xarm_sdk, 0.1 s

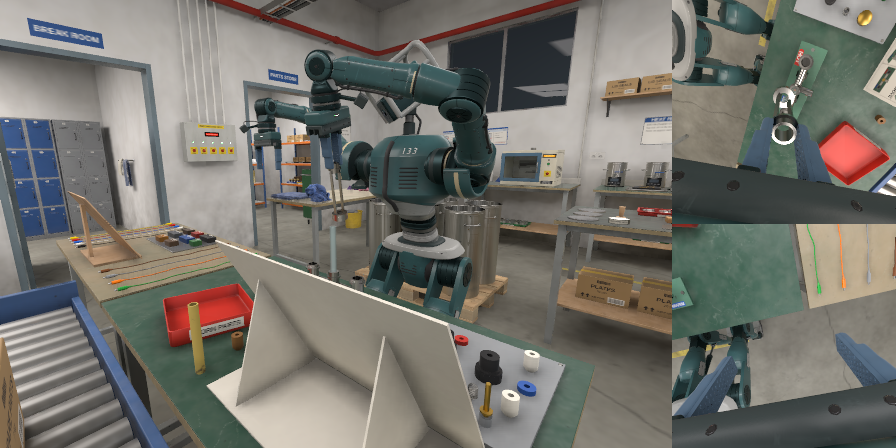R 285 -437 363, 0 0 -100, 0 -100 0, 110. L 422 37 382, -23 -8 -97, 97 11 -24, 25. Base. Camera 984 591 395, -70 -68 -20, -70 72 -2
right.set_servo_cartesian([285.3, -437.0, 362.6, 179.9, 0.0, 0.0])
right.set_gripper_position(850)
left.set_servo_cartesian([421.7, 36.8, 382.3, -166.3, 3.0, 97.0])
left.set_gripper_position(192)
base.move(0.0, 0.0, 0.0)

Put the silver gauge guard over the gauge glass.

right.set_servo_cartesian([285.3, -436.8, 362.7, 180.0, 0.0, 0.0])
left.set_servo_cartesian([429.9, 18.5, 370.2, -163.5, 1.6, 105.4])
left.set_gripper_position(107)
base.move(-0.1, 0.2, 0.0)
